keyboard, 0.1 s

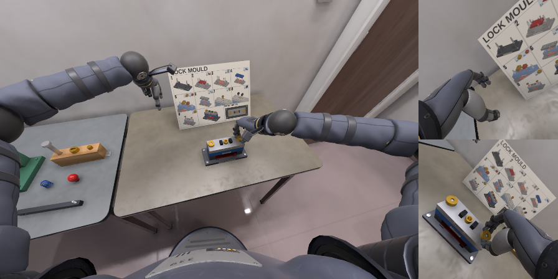R 133 457 385, -4 100 8, -47 -9 88, 18, tips 15 30 124, 24 63 125, 7 64 125, -10 40 61, -21 40 56. L -222 369 520, 0 100 1, 24 1 -97, 67, tips 15 -6 124, 24 -88 125, 7 -88 125, -10 -40 66, -22 -39 60. Camera 563, 0 77 63, 100 0 0

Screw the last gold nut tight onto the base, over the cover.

R> a1 s1 x15 little -1 0 -1
